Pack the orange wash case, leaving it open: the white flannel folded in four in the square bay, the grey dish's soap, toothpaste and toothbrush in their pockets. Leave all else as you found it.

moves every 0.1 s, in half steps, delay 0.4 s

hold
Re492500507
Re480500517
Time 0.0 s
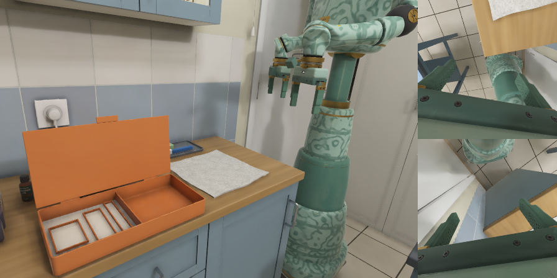C519 R578542542501600500525500403110e626471594 L575539452500600501475499597110e645467465

Re473500522
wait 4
B500502498
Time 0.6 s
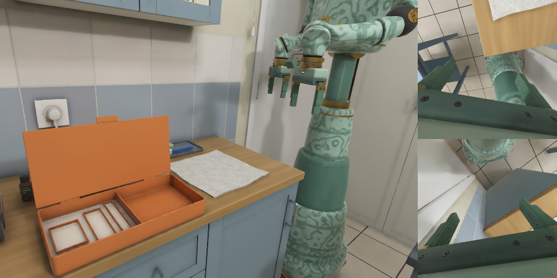C519 R578542542500600501525501403110e622471597 L575539452500600501475499597110e645467465

B500507494
B500513489
R502498497 B500520483
B500527478
B500532473
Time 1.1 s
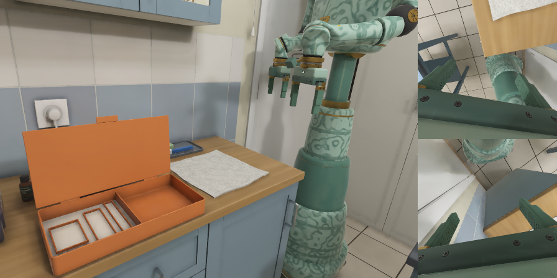C519 R578542542501600500524500403110e622471597 L575539452500600501476499597110e645467465

B500536469
B500540466
B501544463
B501546462
B501546461
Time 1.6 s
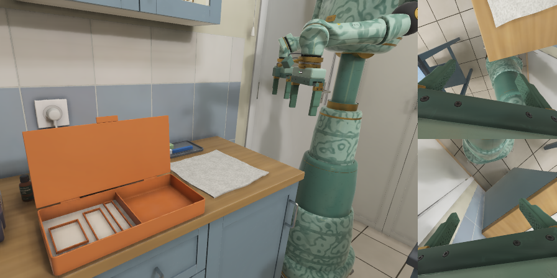C519 R581541534501600500517500401110e629471587 L571539444500600501483499599110e642467454

B501545462
B501544463
B500542465
B500538468
B500533472
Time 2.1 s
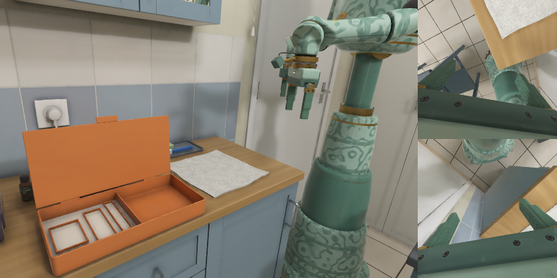C519 R585541520501600500503500400110e639471567 L562539433500600501497499600110e634467433

B500528477
B500522482
B500515487
B500508493
hold
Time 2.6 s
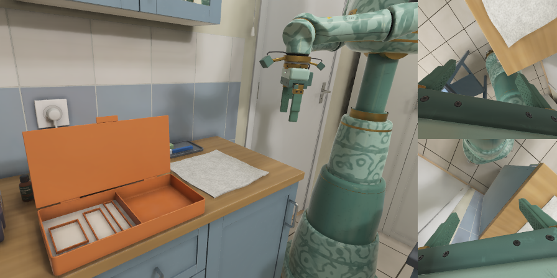C519 R587541508501600500491501400110e646471547 L554539424500600501509499600110e625467415

hold
hold
hold
hold
Le496496485
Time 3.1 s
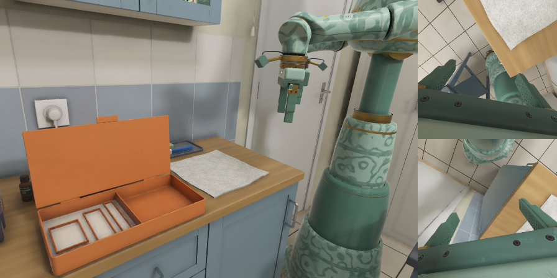C519 R587541505501600500488500401110e648471541 L551539422500600501512499599110e621467409

Le488488459
L502500501e480480440
L503500500e475474436
L504500498501500498500e472468441
Le466464445
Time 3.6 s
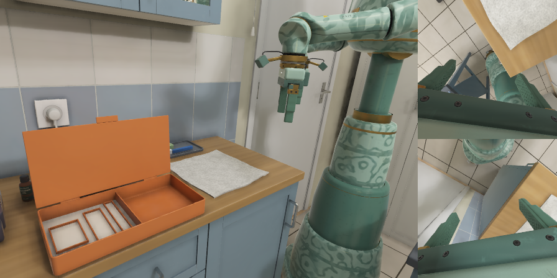C519 R587541505501600500488500401110e648471541 L551539422500600501512499599110e621467408

L504500498e464462451
Le462462457
L501500498e460460463
L502500497e460460467
Le459460474
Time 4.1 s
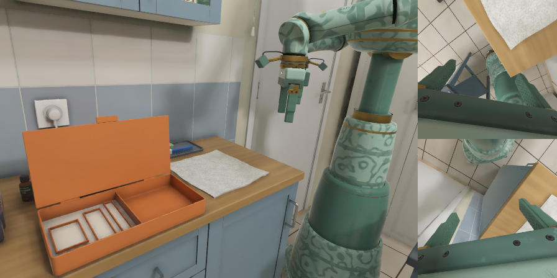C519 R587541505501600500488500401110e648471541 L551539422500600500512500599110e614460393

L501498498501498498500e460460480
L501498498e458460486
Le460460490
L503500500e459460494
Le460460500
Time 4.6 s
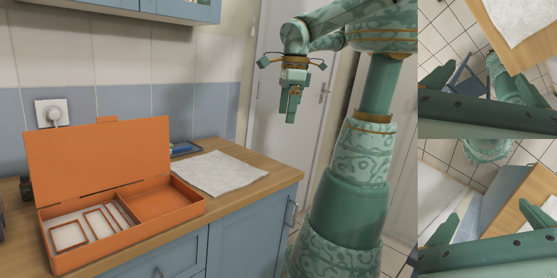C519 R587541505501600500488500401110e648471541 L551539422500600500513500599110e604450384

L501500498501500498500e460462503
L501498498e461462506
Le462464511
Le462462517
Le464466518
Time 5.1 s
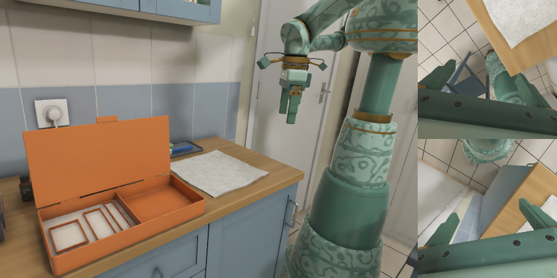C519 R587541505501600500488500401110e648471541 L551539422500600501512499599110e593439382

L501500498
hold
L501498498
hold
hold
